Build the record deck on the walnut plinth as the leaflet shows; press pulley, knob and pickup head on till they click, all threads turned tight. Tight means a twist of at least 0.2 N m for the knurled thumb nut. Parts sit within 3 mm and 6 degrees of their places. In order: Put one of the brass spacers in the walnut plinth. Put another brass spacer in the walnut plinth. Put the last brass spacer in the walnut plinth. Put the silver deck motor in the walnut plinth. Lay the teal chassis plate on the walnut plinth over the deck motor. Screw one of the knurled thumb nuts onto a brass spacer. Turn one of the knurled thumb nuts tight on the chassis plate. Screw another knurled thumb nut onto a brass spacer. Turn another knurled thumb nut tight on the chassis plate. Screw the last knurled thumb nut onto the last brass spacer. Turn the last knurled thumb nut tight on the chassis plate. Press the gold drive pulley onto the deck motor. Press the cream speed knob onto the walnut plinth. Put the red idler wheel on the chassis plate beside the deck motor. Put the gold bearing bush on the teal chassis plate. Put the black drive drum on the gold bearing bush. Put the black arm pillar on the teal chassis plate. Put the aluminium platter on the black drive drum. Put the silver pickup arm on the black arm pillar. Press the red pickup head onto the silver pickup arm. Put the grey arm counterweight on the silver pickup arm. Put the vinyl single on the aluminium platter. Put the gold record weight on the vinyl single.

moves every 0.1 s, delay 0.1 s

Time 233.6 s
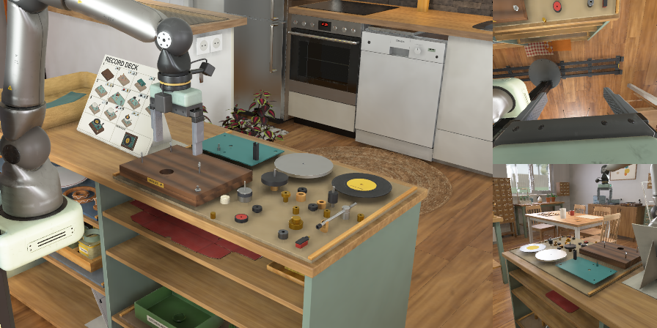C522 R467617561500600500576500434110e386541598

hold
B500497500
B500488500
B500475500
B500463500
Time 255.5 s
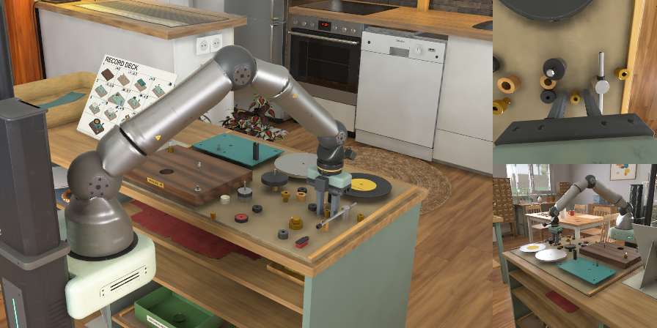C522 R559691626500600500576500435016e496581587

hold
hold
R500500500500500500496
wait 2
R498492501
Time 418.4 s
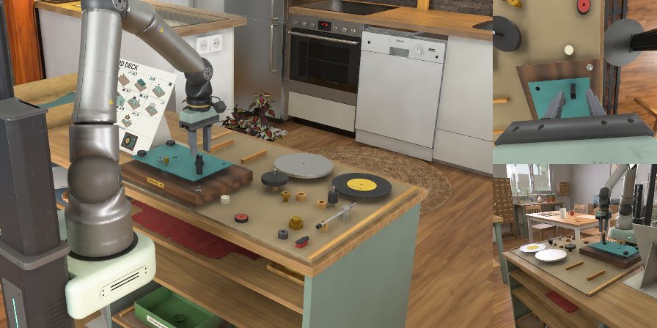C522 R476661656500600500434500425042e427549601

R533528477
R526534482
R519536487e515515521
R511530492
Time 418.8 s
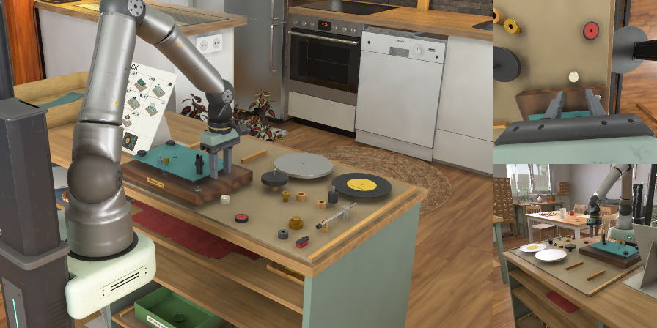C522 R488676647500600500434500425042e435555609

R505520497
R501511499
R500506500
R500502500
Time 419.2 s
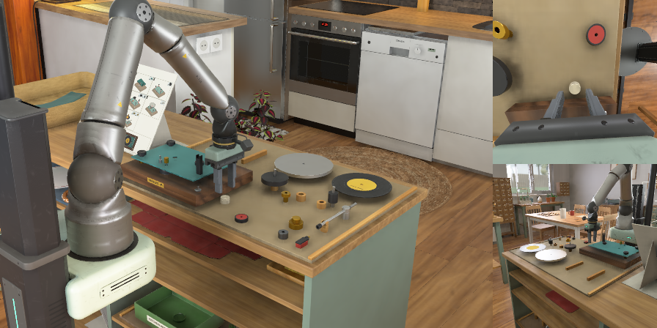C522 R489682647500600500434500425042e437557613

hold
hold
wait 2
R500505500
R500511500
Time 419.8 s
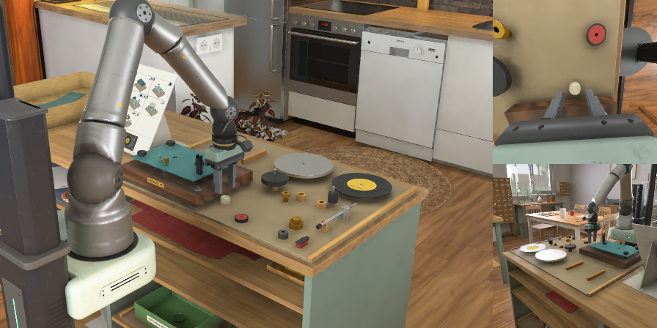C522 R489682647500600500434500425042e438558613

R501515500
R501517499
R500514499
R500509500
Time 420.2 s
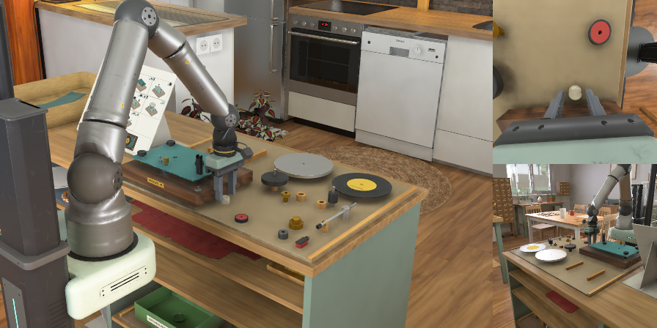C522 R490688646500600500434500425042e440560616

R500504500
R500502500
R500501500
hold
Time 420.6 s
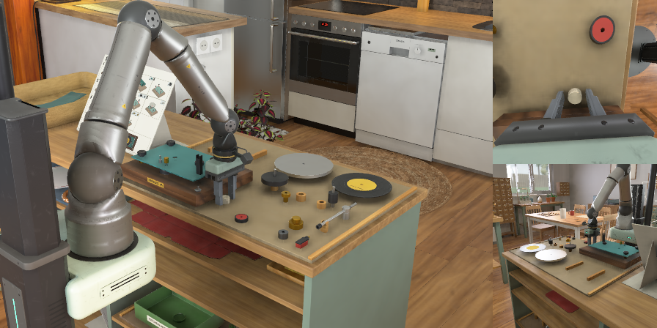C522 R489691646500600500434500425042e441562617

R500500500500500500474
hold
hold
hold
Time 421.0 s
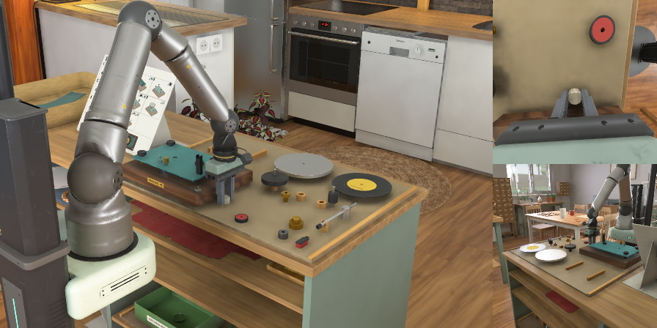C522 R489691646500600500434500425025e441562617

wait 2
R500494500
R499486500
R493475499
R486467499
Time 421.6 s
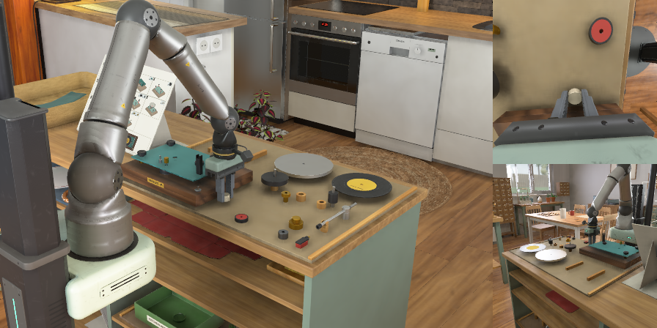C522 R489688646500600500434500425025e440560616

R477465498
R471469497
R470477497
R474484497
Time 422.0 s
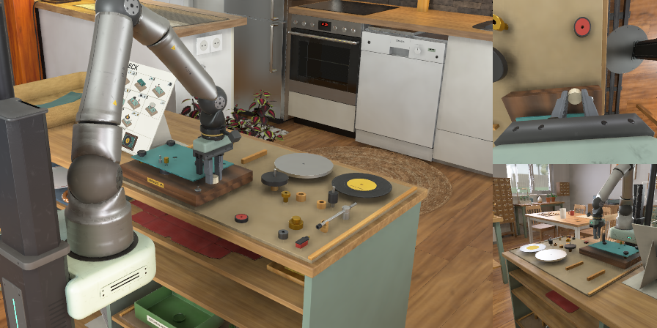C522 R478672645500600500434501425025e428549601

R482492498
R488498499
R494501500
R498502500
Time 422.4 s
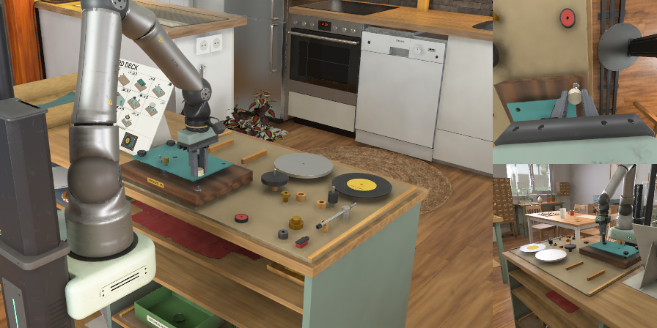C522 R471669644500600500434500425025e426548598

hold
hold
hold
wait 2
R500506500
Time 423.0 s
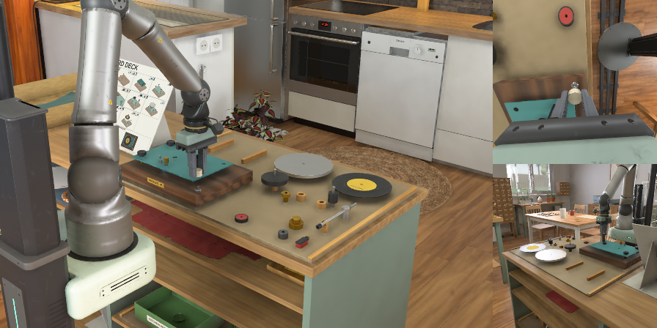C522 R471670644500600500434500425025e426548598

R500512500
R501516500
R501516500
R500513500
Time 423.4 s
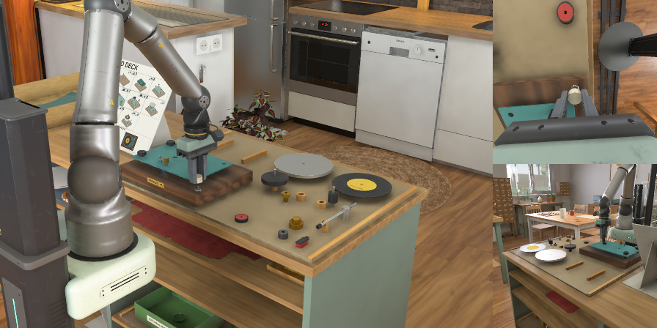C522 R471676644500600500434500425025e427550603

R500509500
R500507500
R500506500
R500505500
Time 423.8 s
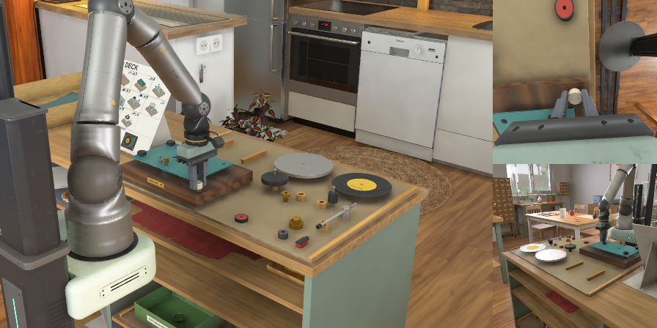C522 R471680644500600500434500425025e428552605

R500503500
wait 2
R500504500
R500506500
R500508500
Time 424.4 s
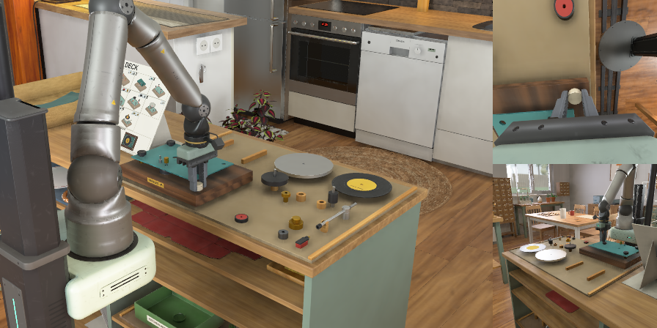C522 R471680644500600500434500425025e428552606

R500510500
hold
hold
hold
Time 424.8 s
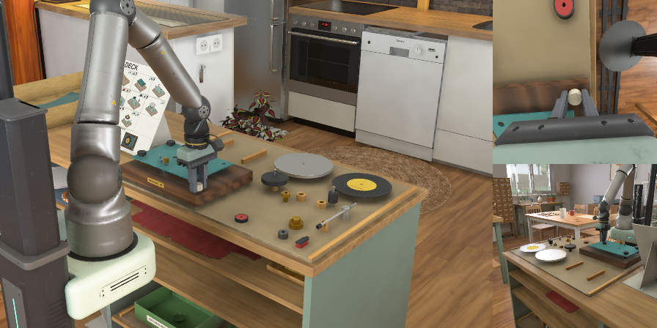C522 R471681644500600500434500425025e428552606

R500503500
R500500500
R500498500
hold
R500497500
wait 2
R500499500
R500500500500500500513
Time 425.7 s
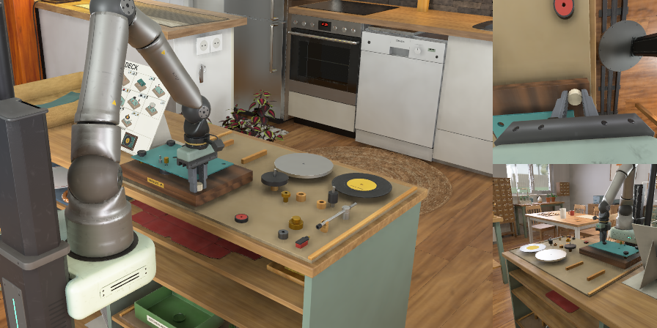C522 R471681644500600500434500425025e428552606

hold
hold
hold
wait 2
R501493499
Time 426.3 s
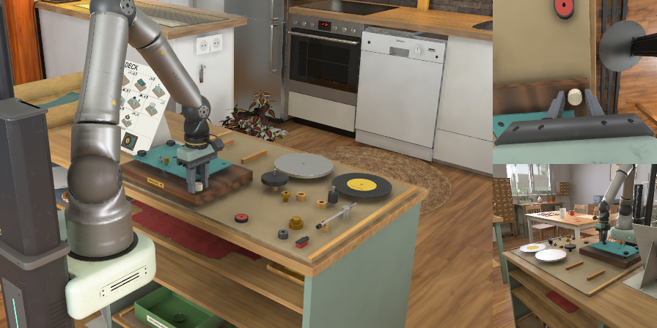C522 R471681645500600500434500425038e428552606

R504486497
R513481489
R524480481500500500514
R532489473
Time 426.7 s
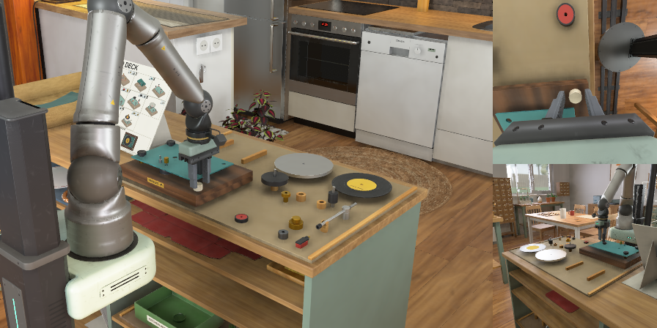C522 R475674641500600500434500425038e429549600

R536500470
R536509470
R535514471
R531516475
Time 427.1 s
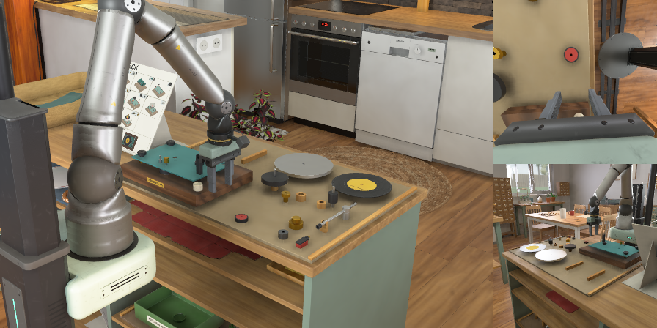C522 R491675628500600500434500425052e439550599

R525516480
R516514487
R509510492
R504506497
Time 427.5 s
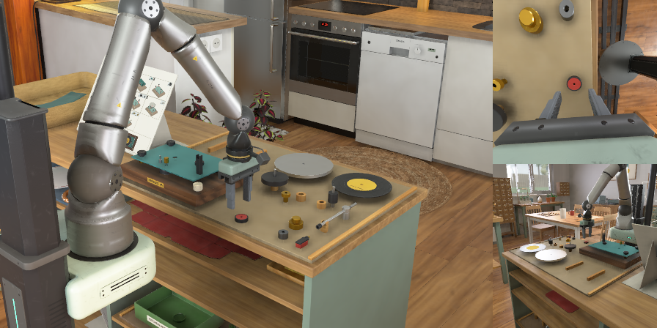C522 R500682620500600500434500425052e447553602

R501503499
hold
hold
R500500500
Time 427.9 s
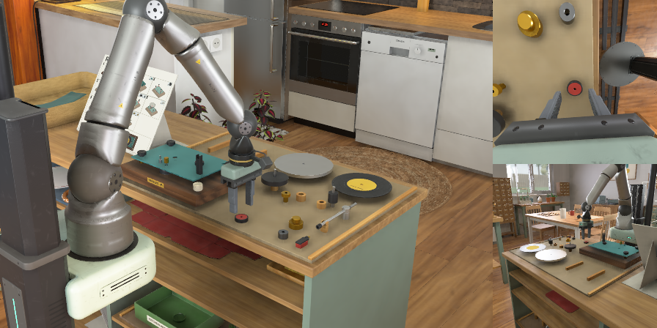C522 R501683620500600500434500425052e447554602

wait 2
R500508500
R501516500
R501518500
R500516500
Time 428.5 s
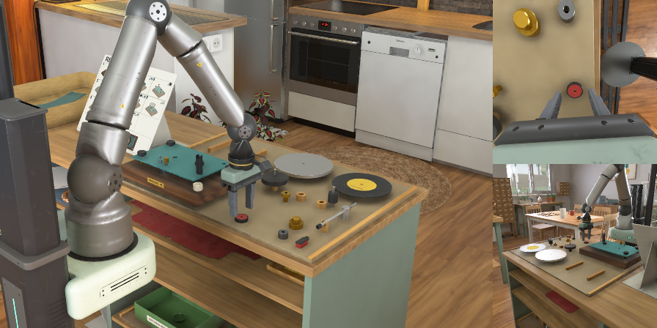C522 R501688620500600500434500425052e450556605

R500510500
R500505500
hold
hold
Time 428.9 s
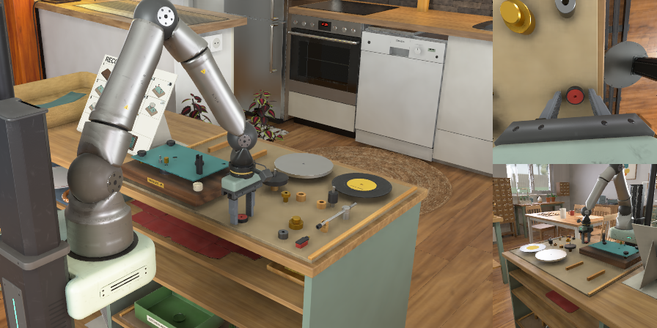C522 R501692620500600500434500425052e452558607

R500500500500500500479
hold
hold
hold
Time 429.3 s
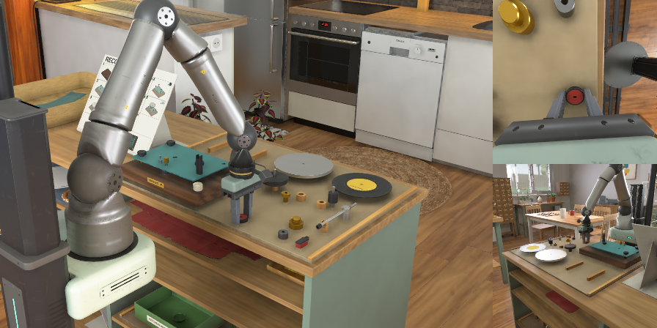C522 R501692620500600500434500425035e452558606

hold
R500500500500500500495
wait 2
R500493500
R499483501
R495471506
R489463511
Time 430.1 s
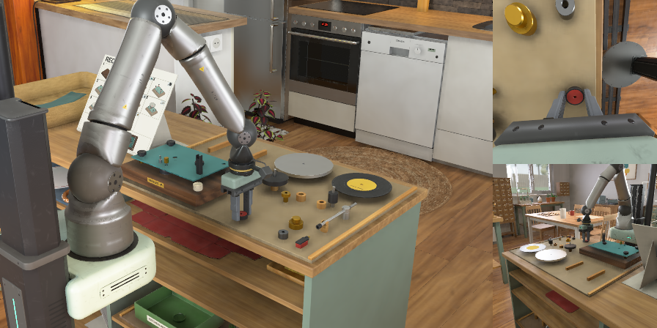C522 R501686620500600500434500425035e447554603

R482463518
R476468525
R472473529
R470477530
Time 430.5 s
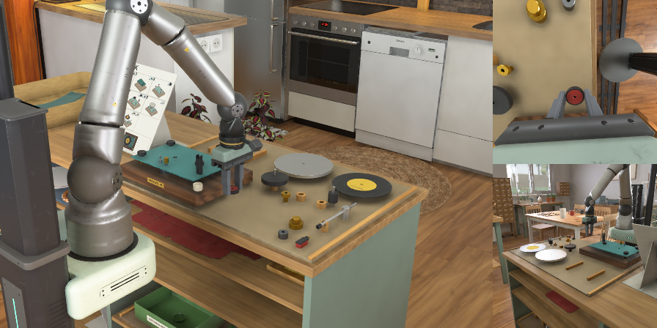C522 R492671629500600500434500425035e435548596

R469480532
R468483533
R467485534e483499501
R467487534
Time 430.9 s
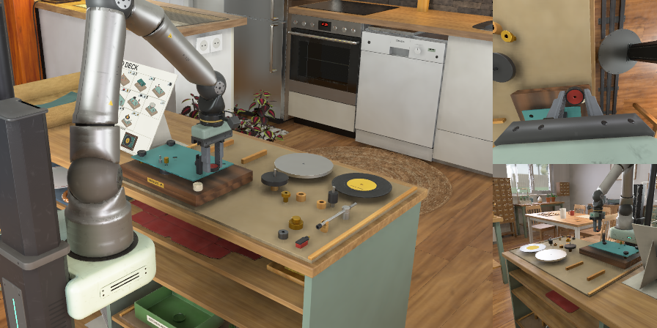C522 R479663642500600500434500425035e429546594

R466489535
R466491534
R466493535
R466494535
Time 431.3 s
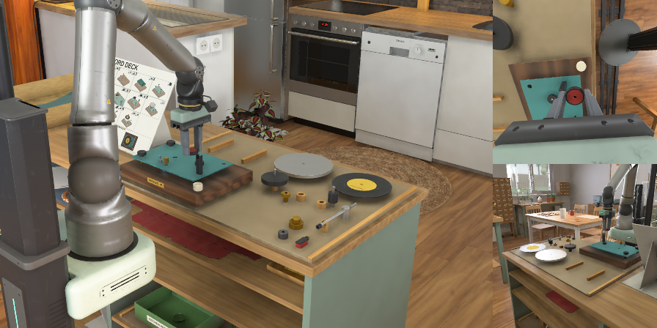C522 R462657659500600500434500425035e420547598

R465496535
R466499534
R470503531
R475506526
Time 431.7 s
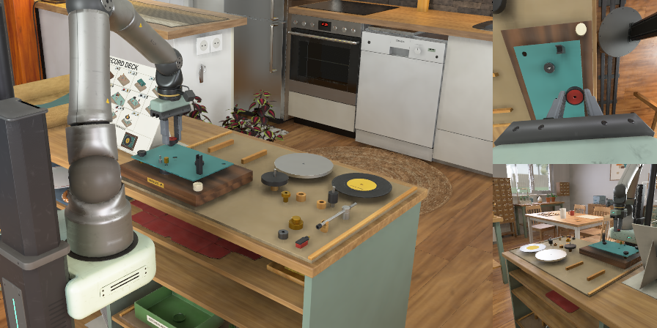C522 R447656674500600500434500425035e415551605

R483508517
R490508509
R496506504
R499503501
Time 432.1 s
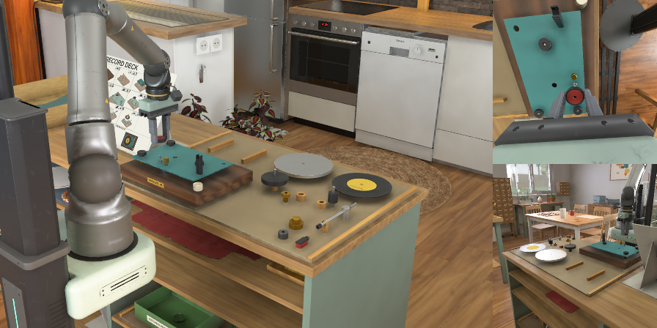C522 R440659681500600500434500425035e412554609

R501501500
hold
hold
hold
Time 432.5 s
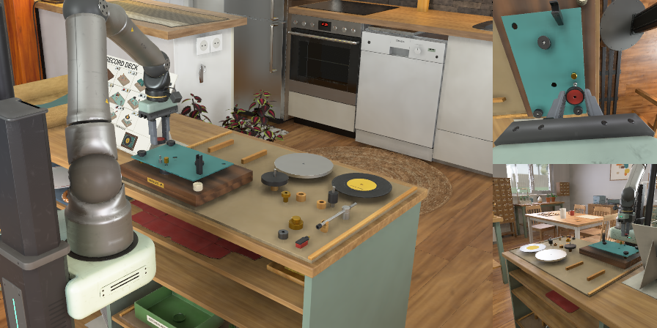C522 R440660681500600500434500425035e412554609

hold
R500507500
R500515500
R500520500
R500520499
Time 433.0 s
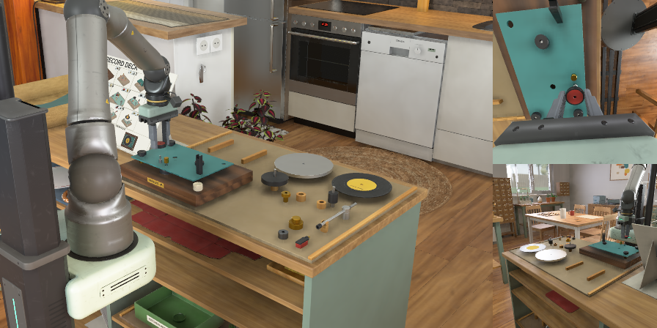C522 R440665681500600500434500425035e412556612

R500516499
R500512500
R500510500
R500509500
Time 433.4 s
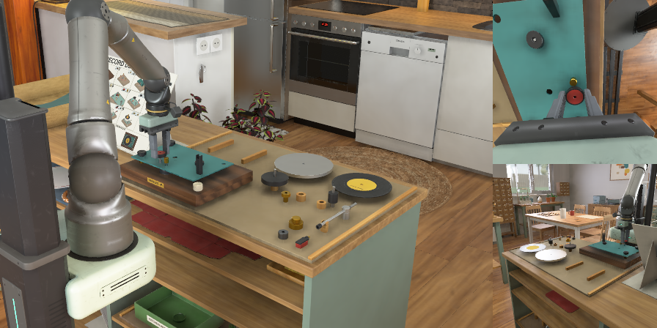C522 R440672681500600500434500425035e412558615

R500506500
R500504500
hold
hold
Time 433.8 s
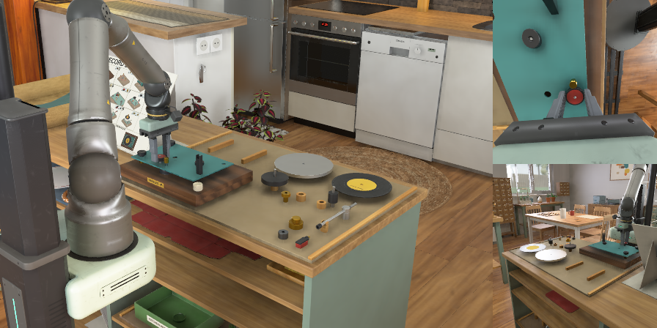C522 R440673681500600500434500425035e412559616

R500501500500500500513
hold
hold
hold
hold
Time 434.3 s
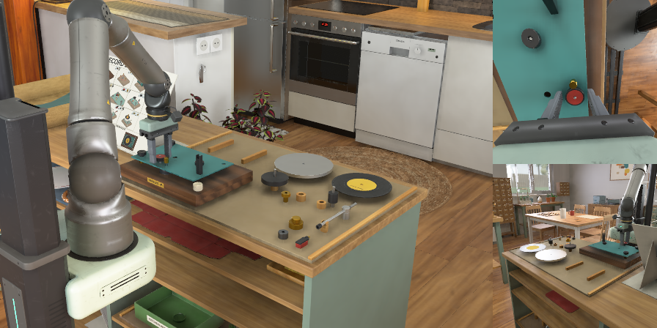C522 R440674681500600500434500425048e412559616

hold
R502491500
R505483498
R516476494500499500500
R529472490e509490486
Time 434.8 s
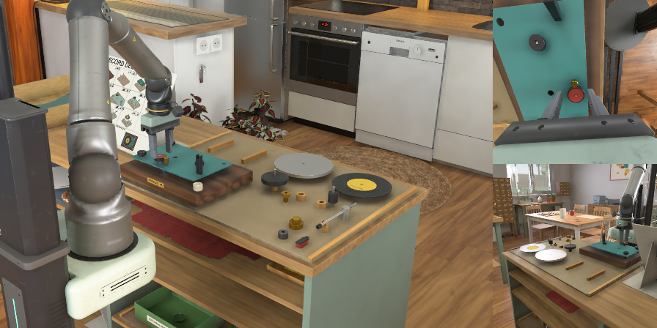C522 R444667680500600500435500424048e414556612

R540476486500499500500
R544484484499499500494
R547491483499498500500
R548494483
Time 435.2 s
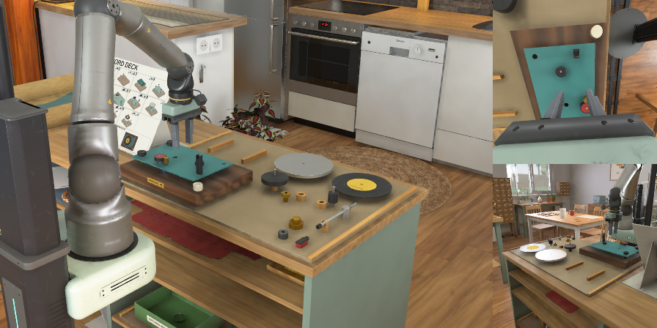C522 R463659673500600500436500423042e421553608

R549497482500499500500
R549501483500498500500
R548503483500498500500
R548505483500498500500
